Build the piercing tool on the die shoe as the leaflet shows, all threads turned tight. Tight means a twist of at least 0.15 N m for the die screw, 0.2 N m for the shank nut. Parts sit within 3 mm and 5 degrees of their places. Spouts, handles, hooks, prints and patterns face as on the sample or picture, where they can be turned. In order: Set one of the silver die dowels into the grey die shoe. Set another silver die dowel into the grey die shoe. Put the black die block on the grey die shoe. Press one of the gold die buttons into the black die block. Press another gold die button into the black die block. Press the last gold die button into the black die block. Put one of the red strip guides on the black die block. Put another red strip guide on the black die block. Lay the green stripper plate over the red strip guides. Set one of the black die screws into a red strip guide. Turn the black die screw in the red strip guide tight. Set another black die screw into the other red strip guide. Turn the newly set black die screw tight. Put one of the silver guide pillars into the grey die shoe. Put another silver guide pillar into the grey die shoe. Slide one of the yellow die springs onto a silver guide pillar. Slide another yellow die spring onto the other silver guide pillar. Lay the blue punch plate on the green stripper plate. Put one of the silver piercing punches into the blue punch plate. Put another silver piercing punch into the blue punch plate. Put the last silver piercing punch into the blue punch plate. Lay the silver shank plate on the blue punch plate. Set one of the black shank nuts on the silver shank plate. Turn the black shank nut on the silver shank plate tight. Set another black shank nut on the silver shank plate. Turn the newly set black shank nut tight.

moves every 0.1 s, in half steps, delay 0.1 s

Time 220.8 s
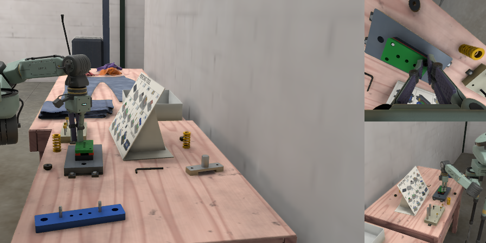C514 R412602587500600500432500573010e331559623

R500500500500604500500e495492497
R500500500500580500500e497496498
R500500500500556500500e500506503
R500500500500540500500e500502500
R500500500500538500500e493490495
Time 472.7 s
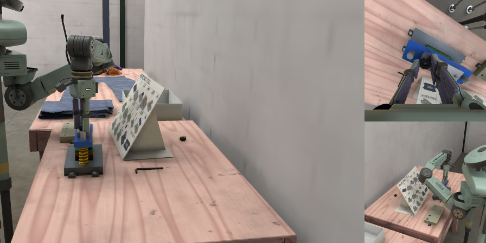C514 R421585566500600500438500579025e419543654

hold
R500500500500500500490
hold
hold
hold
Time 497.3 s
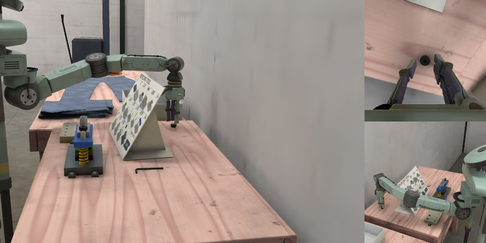C514 R493612701500600500448500585041e404556716

R501516498
R501522498
R500520500
hold
R500504500
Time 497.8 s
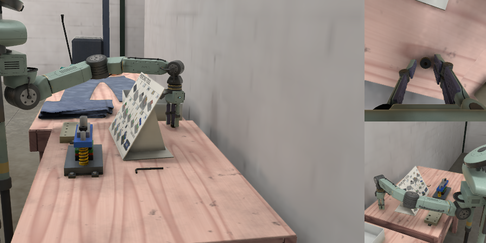C514 R493616701500600500448500585041e404558717

hold
R500500500500500500481
hold
hold
hold
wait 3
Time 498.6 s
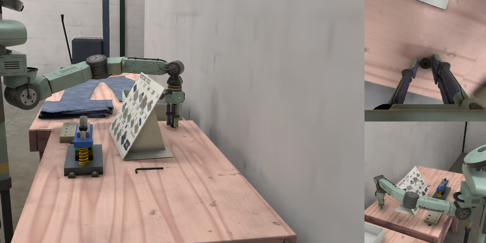C514 R493616701500600500448500585029e404558717

hold
R500494500500506500500
R500484500500514500496
R500474500500522500500
R500468500500526500500
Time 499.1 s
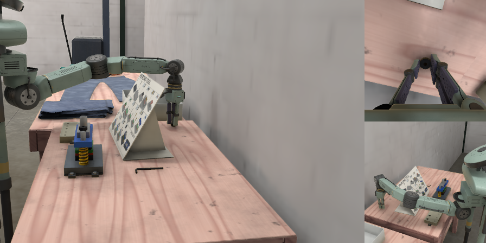C514 R493614701500600500454500589025e404558717

R499462502500528500500
R496456502500532500500e496476492
R488450504500536500500
R479446505500538500500
R470442508500536500500
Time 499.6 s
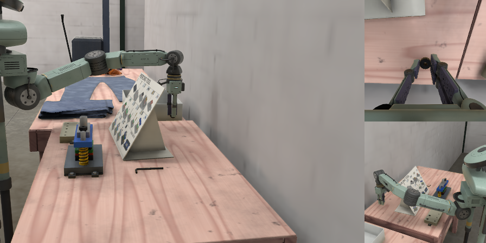C514 R492605701500600500477500597025e403553716

R464438509500536500500
R456428513502534501500
R450420516502528501500e461456514
R442420520499518502500e450454518
R433430521499510502500e444460524
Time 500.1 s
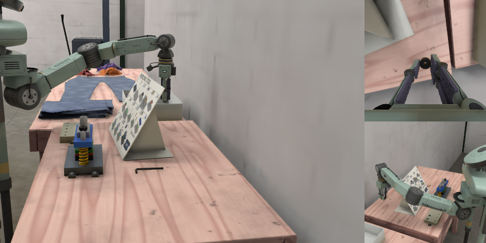C514 R482587704500600501507499600025e395545720

R428450522499506502500
R422472520499506502500e435494542
R411484518499510502500e426508553
R401494511499512502500
R395498496499516502500
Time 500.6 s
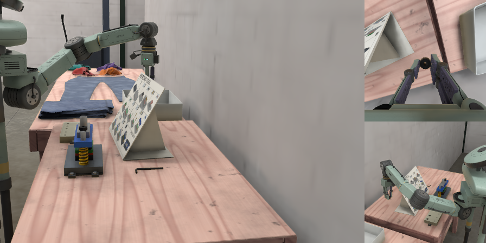C514 R460575710501600500517500598025e378540730

R393500481499518502500
R397500466499520502500e423500526
R403502453500522503500e433498518
R412500440499526502500e451502514
R426500428498530503500e471504509
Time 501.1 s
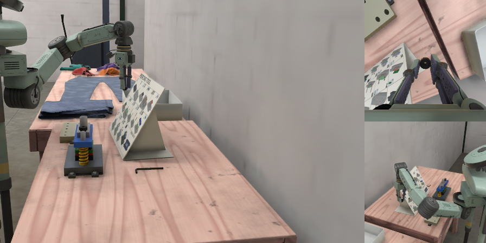C514 R434575702501600501535498594025e357541739

R439502417498532503500e490502503
R451502411499534502500e510498497
R456500403499536502500e522496493
R461500403499536502500e533494489
R465500404499532502500e539488483
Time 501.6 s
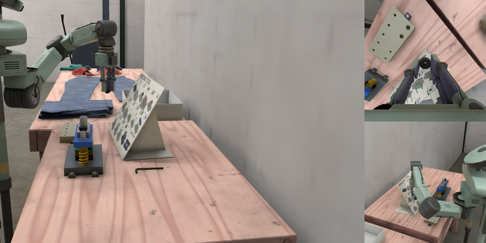C514 R419575680500600501561499579025e355540739

R466500400497526500500e556498483
R468500396497516500500e569500478
R469502392e582500468
R475500394499506502500e585494457
R478500393497514500500e596502448
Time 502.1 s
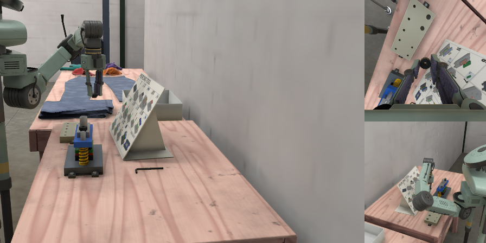C514 R411575654500600501573499568025e370538733

R483500392497524500500e601504437
R487500390497532500500e609512423
R495500393500532500500e601510413
R500500390500528500500
R509500394498522499500e575500401
